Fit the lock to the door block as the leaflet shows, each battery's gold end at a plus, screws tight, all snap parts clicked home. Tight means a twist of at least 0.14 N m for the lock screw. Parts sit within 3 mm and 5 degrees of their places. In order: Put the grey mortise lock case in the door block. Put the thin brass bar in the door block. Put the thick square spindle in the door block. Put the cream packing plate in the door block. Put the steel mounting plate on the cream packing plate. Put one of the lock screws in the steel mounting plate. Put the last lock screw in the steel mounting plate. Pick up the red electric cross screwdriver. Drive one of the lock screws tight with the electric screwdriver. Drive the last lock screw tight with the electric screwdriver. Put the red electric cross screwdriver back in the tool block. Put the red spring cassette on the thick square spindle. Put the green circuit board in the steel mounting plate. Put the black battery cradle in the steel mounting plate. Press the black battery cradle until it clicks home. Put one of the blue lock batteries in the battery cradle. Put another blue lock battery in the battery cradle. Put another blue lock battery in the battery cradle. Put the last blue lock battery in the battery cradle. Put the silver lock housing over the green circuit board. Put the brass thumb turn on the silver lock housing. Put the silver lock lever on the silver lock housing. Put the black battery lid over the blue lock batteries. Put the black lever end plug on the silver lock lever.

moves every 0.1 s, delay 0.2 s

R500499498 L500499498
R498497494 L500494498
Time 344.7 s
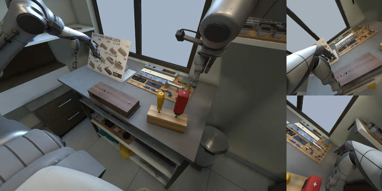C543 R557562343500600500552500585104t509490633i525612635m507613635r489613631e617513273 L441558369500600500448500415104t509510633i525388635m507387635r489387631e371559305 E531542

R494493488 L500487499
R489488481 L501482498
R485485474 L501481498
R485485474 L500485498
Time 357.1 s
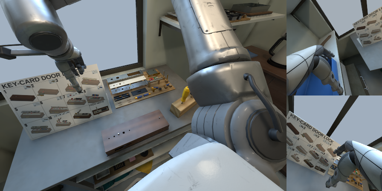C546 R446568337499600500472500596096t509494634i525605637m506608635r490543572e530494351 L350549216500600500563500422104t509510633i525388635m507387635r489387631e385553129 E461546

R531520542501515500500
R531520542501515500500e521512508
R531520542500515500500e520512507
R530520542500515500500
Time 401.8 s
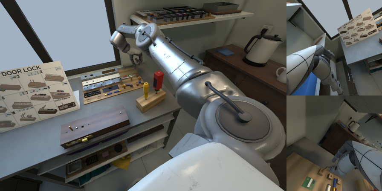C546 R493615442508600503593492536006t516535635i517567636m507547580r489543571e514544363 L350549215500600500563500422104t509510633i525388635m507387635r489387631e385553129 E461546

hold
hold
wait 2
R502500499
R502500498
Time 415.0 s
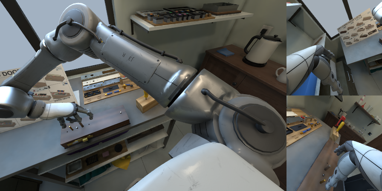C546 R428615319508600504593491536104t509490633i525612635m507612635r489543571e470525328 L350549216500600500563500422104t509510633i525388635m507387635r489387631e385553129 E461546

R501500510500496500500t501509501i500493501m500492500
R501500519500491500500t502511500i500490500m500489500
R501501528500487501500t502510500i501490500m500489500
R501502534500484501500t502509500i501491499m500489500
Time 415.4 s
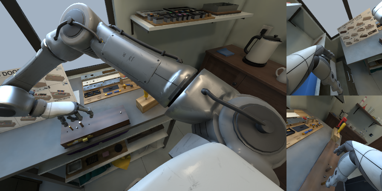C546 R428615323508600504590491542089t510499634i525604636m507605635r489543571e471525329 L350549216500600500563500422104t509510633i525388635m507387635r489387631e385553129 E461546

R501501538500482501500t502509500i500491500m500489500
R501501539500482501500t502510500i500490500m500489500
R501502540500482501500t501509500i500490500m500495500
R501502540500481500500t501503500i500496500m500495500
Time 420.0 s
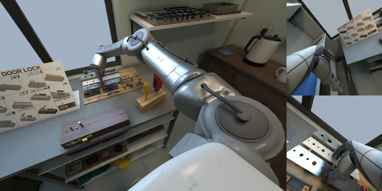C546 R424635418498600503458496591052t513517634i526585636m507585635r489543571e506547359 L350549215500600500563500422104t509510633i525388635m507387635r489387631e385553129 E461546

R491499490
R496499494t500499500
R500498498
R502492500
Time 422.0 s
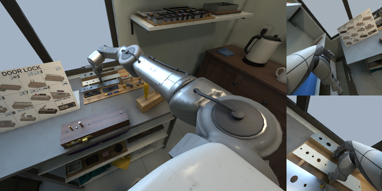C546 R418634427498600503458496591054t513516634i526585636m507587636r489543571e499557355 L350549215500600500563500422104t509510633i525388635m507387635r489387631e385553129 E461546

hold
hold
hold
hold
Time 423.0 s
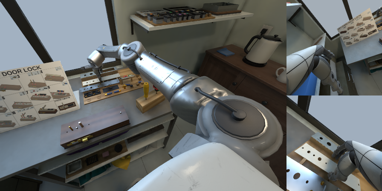C546 R419633427498600503458496591053t513516634i526585636m507586636r489543571e499557356 L350549215500600500563500422104t509510633i525388635m507387635r489387631e385553129 E461546

R501502499499501500500
R501505499
R501508499
R501510499
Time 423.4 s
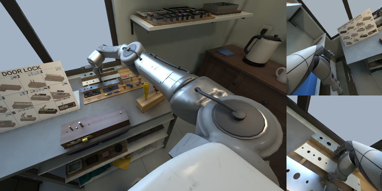C546 R419635427499600502459498591053t513516634i526585636m507586636r489543571e498558355 L350549215500600500563500422104t509510633i525388635m507387635r489387631e385553129 E461546

R502508499
R502506499
hold
hold
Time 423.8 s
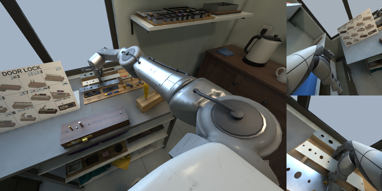C546 R418638427499600502459497591053t513516634i526585636m507584635r489543571e497561354 L350549215500600500563500422104t509510633i525388635m507387635r489387631e385553129 E461546

hold
Rt500502500i500498500m500499500
Rt501505500i500495500m500495500
Ri500495500
R502499499t501505500i500495500m500495500
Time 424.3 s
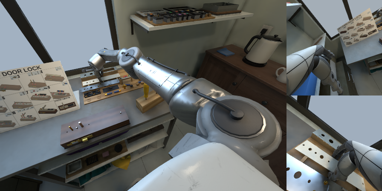C546 R418639427499600502459497591049t513518634i526583636m507583635r489543571e497562354 L350549215500600500563500422104t509510633i525388635m507387635r489387631e385553129 E461546

Ri500498499m500498499
Rt501513498i499495499m500495498r500500498
Rt501520496i499491498m500491497r500500497
Rt501521496r500500497
Rt501521496i499489499m499489498r500500497
Rt501520496i499489498m499489497r500500497
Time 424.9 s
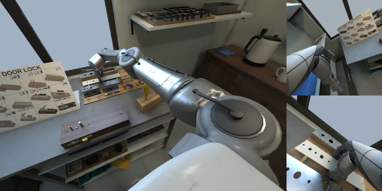C546 R419639427499600502459497591045t514520634i526581635m507581635r489543569e497562354 L350549215500600500563500422104t509510633i525388635m507387635r489387631e385553129 E461546

Rt501520496r500500497
Rt501521496r500501497
Rt501521495r500501497
R502497499t501521496r500501497
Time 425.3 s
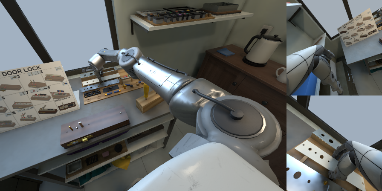C546 R418639427499600502459497591045t514520634i526581635m507581635r489544565e497562354 L350549215500600500563500422104t509510633i525388635m507387635r489387631e385553129 E461546

R502492499t501521496
R502484498t501521496r500501498
R505474494t501521496
R508466488t501521496r500501499
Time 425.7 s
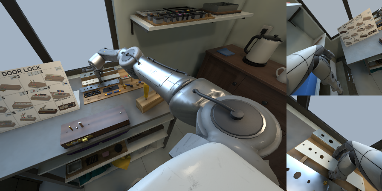C546 R418637427499600502459497591045t514520634i526581635m507581635r489545562e498559355 L350549215500600500563500422104t509510633i525388635m507387635r489387631e385553129 E461546

R513463476t501521496r500501499
R516465464t501521496e522443508
R518469455t501521496e521444503
R518474450t501521496
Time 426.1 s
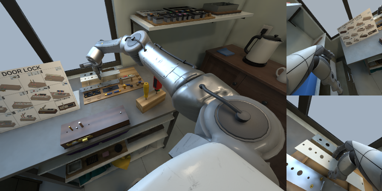C546 R422624420498600503459496591045t514520634i526580635m507581635r489546560e508538360 L350549215500600500563500422104t509510633i525388635m507387635r489387631e385553129 E461546

R517480448t501521496
R516484448t501521496
R515487447t501521496
R514489445t501521496
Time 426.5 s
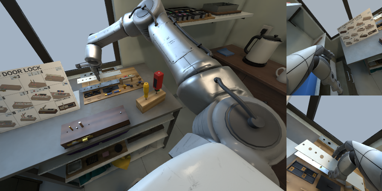C546 R429614400497600503459496591045t514520634i526580635m507581635r489546560e515519359 L350549215500600500563500422104t509510633i525388635m507387635r489387631e385553129 E461546

R514491444t501521496
R513492444t501521496e496479489
R512494444t501521496
R512496444t501521496
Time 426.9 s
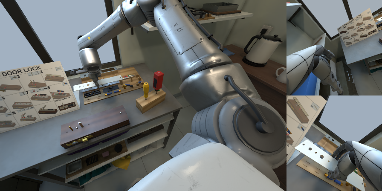C546 R434610377497600503459496591045t514520634i526580635m507581635r489546560e517508355 L350549215500600500563500422104t509510633i525388635m507387635r489387631e385553129 E461546

R512498444t501521496
R511499444t501521496m500490498
R509501443t501521496e477491486
R508502443t501521496i499490499e471493483
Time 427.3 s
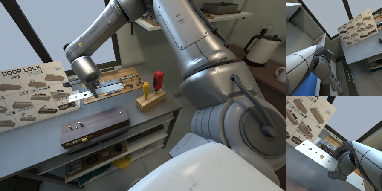C546 R439608354498600503459496591045t514520634i526580635m507581635r489546560e513502350 L350549216500600500563500422104t509510633i525388635m507387635r489387631e385553129 E461546

R506505444t501521495
R504507449499501499500t501521495
R498509465t501521495i499490498
R493511482t500521496
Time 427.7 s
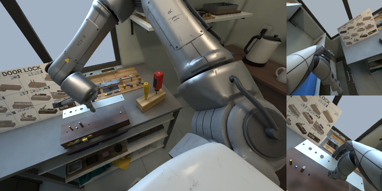C546 R441610331498600503459497591045t514520634i526581636m507581636r489546560e500501344 L350549216500600500563500422104t509510633i525388635m507387635r489387631e385553129 E461546

R494511494t500521496
R498509499t500521496
R501505500t500521496
Rt500521496
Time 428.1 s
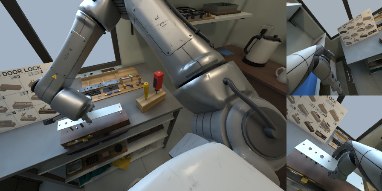C546 R439615324499600502460498592045t514520634i526581635m507581636r489546560e494504342 L350549216500600500563500422104t509510633i525388635m507387635r489387631e385553129 E461546

Rt500521496
Rt500521496
Rt500521496
Rt500521496
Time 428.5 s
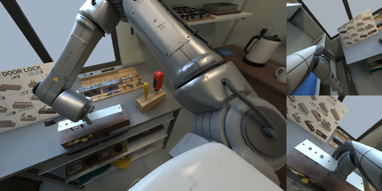C546 R439616324499600502460498592045t514520634i526580635m507581636r489546560e494505342 L350549216500600500563500422104t509510633i525388635m507387635r489387631e385553129 E461546

R501500501t500521496m499490497
Rt500521496
R501499501t500521496
Rt500521495
Rt500521495
Rt500521495
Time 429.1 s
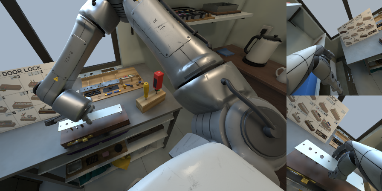C546 R439616324499600502460498592045t514520634i526580635m507581635r489546560e494505342 L350549216500600500563500422104t509510633i525388635m507387635r489387631e385553129 E461546

R501501500501500499500t500521496
R501504500502499498500t500521496
R501507500t500521496
R501509500t500521496
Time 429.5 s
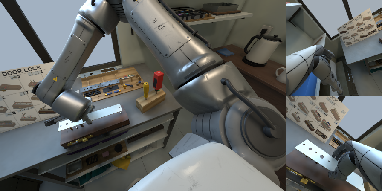C546 R439617325500600503459497591045t514520634i526580635m507581635r489546560e493506342 L350549216500600500563500422104t509510633i525388635m507387635r489387631e385553129 E461546

R502510500t500521496
R502510500t500521496
R501510500t500521496m500490497
R501510500t500521496
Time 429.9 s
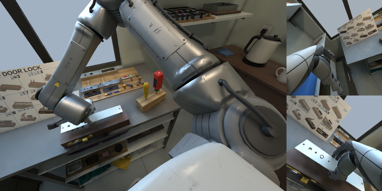C546 R439621325501600503459497591045t514520634i526580635m507581635r489546560e491509342 L350549216500600500563500422104t509510633i525388635m507387635r489387631e385553129 E461546

R501510500t500521496
R502511499t500521495
R502509499t500521495
R501505500t500521495
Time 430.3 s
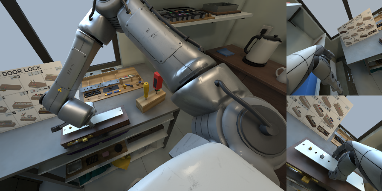C546 R439626324501600503459497591045t514520634i526580635m507581635r489546560e489513342 L350549216500600500563500422104t509510633i525388635m507387635r489387631e385553129 E461546

R501502500t500521496
Rt500521496
Rt500521496
Rt500521496
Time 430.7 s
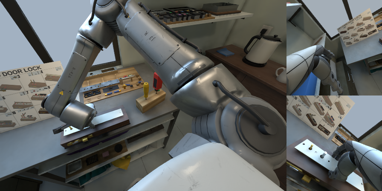C546 R439627325501600503459497591045t514520634i526580635m507581635r489546560e488514342 L350549216500600500563500422104t509510633i525388635m507387635r489387631e385553129 E461546

Rt500521496
R501499500t500521496
Rt500521496
Rt500521496
Rt500521496
Rt500513498i499494499m500494498
R502501499t500502500i500499500m500499500
Rt500499500i500501500m500501500
hold
Rt500499500i500501500m500500499
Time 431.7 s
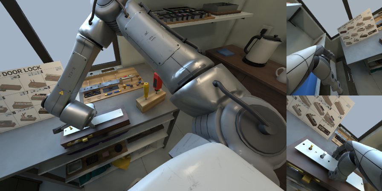C546 R439627325501600504459497591046t513519634i526582636m507582636r489546560e488514342 L350549216500600500563500422104t509510633i525388635m507387635r489387631e385553129 E461546

Rt500498500m500501500
Rt499495500i500503500m500503500
Rt499493500i500504500m500504500
Rt499493500i500503500m500503500
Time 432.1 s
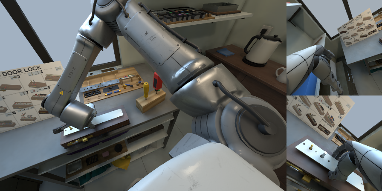C546 R439627324501600503459497591049t513518633i526584636m507584636r489546560e488514342 L350549216500600500563500422104t509510633i525388635m507387635r489387631e385553129 E461546

Rt499493500i500501500m500501500
hold
hold
R502495500
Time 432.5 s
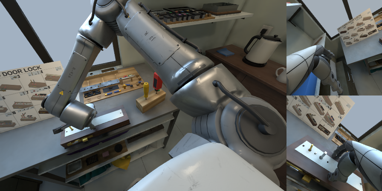C546 R439627324501600503459497591057t512513633i526586636m507587635r489546560e488514342 L350549216500600500563500422104t509510633i525388635m507387635r489387631e385553129 E461546

R502490500
R501491500t500502501r500499503
Rt501504501r500499506
Rr500499507
Rr500499506
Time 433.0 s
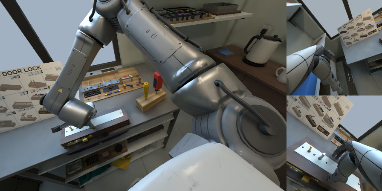C546 R439625324501600504459497591059t512512634i526586636m507587635r489546562e489512342 L350549216500600500563500422104t509510633i525388635m507387635r489387631e385553129 E461546

R502499500r500499505 L502498500
R502494499r500499504e498496499 L502494500e500495500
R501487499e498488499 L502486500e500487500
R501479500e499481499 L502479499e500480500
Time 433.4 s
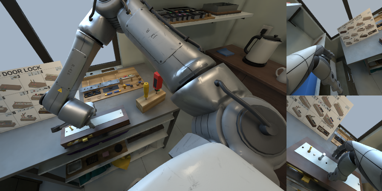C546 R439625324501600504459497591056t513514634i526586636m507587635r489544570e489511342 L350549216500600500563500422104t509510633i525388635m507387635r489387631e385552129 E461546

R502474500e501477500 L502473499e499475501
R502472500e501475500 L502471500e499473501
R501474500e500477499 L502473500e499475501
R501478500e499480500 L502478500e500479500
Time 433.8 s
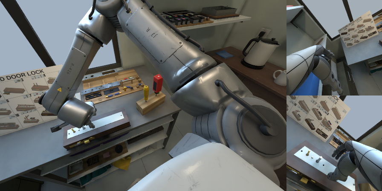C546 R439623324501600504459497591056t513514634i526586636m507587635r489544571e490510342 L350548216500600500563500422104t509510633i525388635m507387635r489387631e385551130 E461546

R501480500e498482500 L502480500e500480499
R501484500e496484500 L502484500e501482498
R502491500 L502491500
hold
